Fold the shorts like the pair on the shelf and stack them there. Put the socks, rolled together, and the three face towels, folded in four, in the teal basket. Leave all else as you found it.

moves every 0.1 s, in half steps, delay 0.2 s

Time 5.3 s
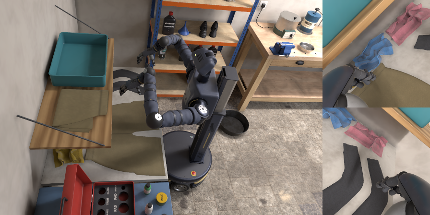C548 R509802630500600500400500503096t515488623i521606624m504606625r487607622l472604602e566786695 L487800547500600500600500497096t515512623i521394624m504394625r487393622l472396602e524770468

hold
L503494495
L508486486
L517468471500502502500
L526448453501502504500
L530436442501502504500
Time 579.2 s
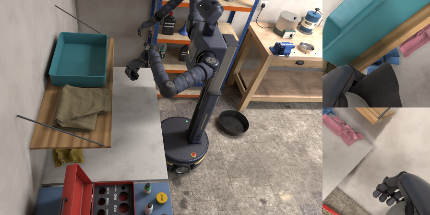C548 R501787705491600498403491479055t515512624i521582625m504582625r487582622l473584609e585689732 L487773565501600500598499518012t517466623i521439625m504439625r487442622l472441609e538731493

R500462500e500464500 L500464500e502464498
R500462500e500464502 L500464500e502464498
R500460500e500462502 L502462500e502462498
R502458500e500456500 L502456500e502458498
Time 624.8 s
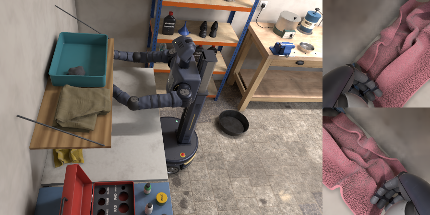C548 R399851637499600500405499468024t515527624i521565625m504566625r488566622l472568609e488828680 L405850580498600500600502491023t515472625i521434626m504433625r488435622l472431609e493805528

Rt500504500i500496500m500496500r500495500l500494500 Lt500496500i500508499m500504500r500506500l500505500
Rt500504500i500495500m500496500r500495500l500494500 Lt500495500i500508499m500505500r500506499l500505500
R500510500t500504500m500496500r500495500l500494500 L502512500t500495500i500508499m500505500r500506500l500505500
Rt500504500i500495500m500496500r500495500l500494500 Lt500495500i500506500r500506500l500505500
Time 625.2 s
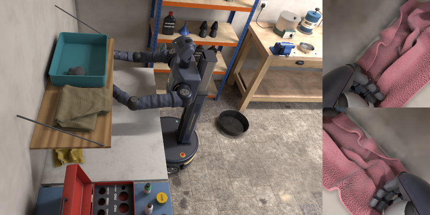C548 R399851637499600500405499468014t515531624i521560625m504561625r488559622l472561609e488828680 L405850580498600500600502491010t515466625i521443626m504438625r488443622l472438609e493805528

Rt500505500i500495500m500496501r500495500l500494500 Lt500494499i500506499m500505500r500505500l500505500
R500508502t500505500i500495500m500496501r500495500l501494500 Lt500493499i500507499m500505500r500506500l500505500
Rt500505500i500494500m500496500r500494500l501494500 Lt500492499i500503499r500506500l500505500
R500510502t500506500i500493500m500495500r500494500l501495500 Lt500497499m500505500l500505500
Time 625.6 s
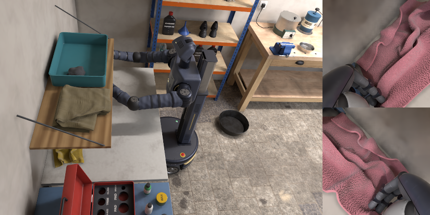C548 R399851636499600500405499468007t515535625i521557626m504557626r488554622l472554610e488828680 L405850580498600500600502491005t515465625i522446626m504443625r488449622l472444609e494805528

Rt500507500i500493499m500494500r500495500 Lm500505500l500506500
Rt500508500i500492498 Lm500505500
Rt500504499i500495499m500493499 Lm500505500
Rt501512496i499492497m500496498 Lm500505500
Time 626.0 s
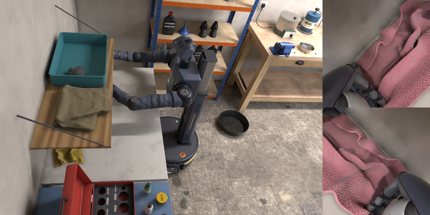C548 R399851636499600500405499468002t514536626i521553626m504554627r487548622l473549610e488828680 L405850580498600500600502491002t515466625i521450626m504448625r488454622l472450609e494805528

Rt502521492i498488495m500494496 Lt500490497i500504498m500501499
R498510502t503530489i498485494m501493496 L500512500t501482495i499509497m500502498
Rt503530489 Lt502474491i498513495m501504497
Lt502473490
R500510500m500492496 Li499514494
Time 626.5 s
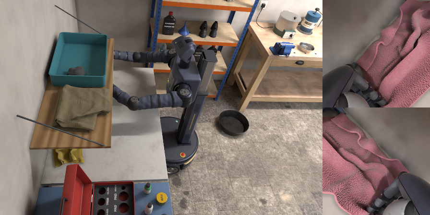C548 R399851637499600500405499468000t514536626i521550626m504552626r487547622l473549610e488828680 L405851580499600500600501491000t516465625i521450625m504451624r488454622l472451609e494805528

hold
hold
hold
hold
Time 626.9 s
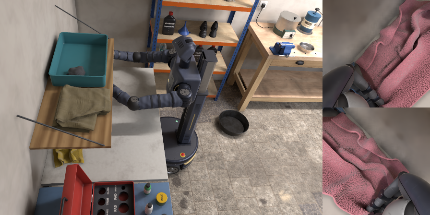C548 R399851637499600500405499468000t514537626i522551626m504553626r487547622l473549610e488828680 L405851580499600500600501491000t514464625i519449626m505451624r488454622l472451609e494805528

hold
hold
L498512500
hold
R498512500
hold
hold
R498510500
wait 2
R502508502498502500500 L502508500500500500500
R507506503499502504500 L508506501500500502500
R517500505497500509500 L518502501499498508500
R526496508496500511500 L531496501500498512500
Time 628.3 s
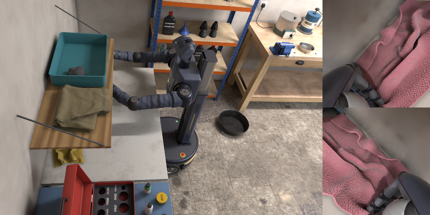C548 R399851637498600499405498468000t514537626i522551626m504553626r487547622l473549610e489829681 L406851580498600500600502490000t514464625i519449626m505450624r488454622l472451609e494805527

R532492508494500513500 L537494501502500514500
R534492506495502515500 L535492500502500514500
R534492506494502513500 L535492500501498514500
R534492508494502513500 L535492500501498514500
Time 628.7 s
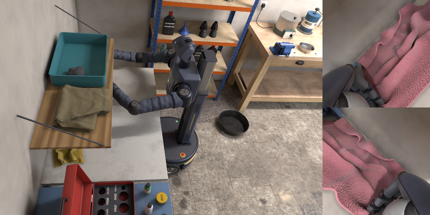C548 R405849638488599496406487469000t514537626i522551626m504553626r487547622l473549610e495835689 L412849581488599501599512491000t514464625i519449626m505450625r488454622l472451609e497806518

R534492508496502511500 L535492500502498512500
R534494508497502509500 L535492500502498510500
R534494508499500506500 L535494500
R532494506499500504500 L533494500499500504500
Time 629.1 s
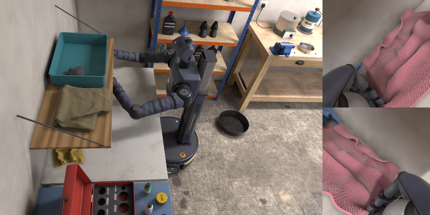C548 R413847640479597493407478471000t514537626i522551626m504553626r487547622l473549610e501839696 L420847581478598502597522493000t514463625i519448626m505450625r488454622l472451609e500808511

R532494508499502504500 L533494500499498504500
R534494506499502504500 L533494500501498504500e506496487
R532494506498502502500 L533494500501498504500e506494487
R532494506498502502500 L533492500501498504500
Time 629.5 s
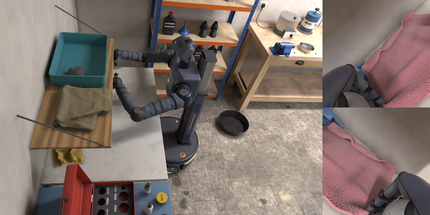C548 R419846641476597493407475472000t514537626i522551626m504553626r487547622l473549610e506842701 L426846581475597501597525494000t514463625i519448626m505450625r488454622l472451609e501808507

R532492506 L533494500
R532494506500502500500 L533494500500498500500
R523496504500502500500 L525496502
R515498503500502500500 L514498501500498500500
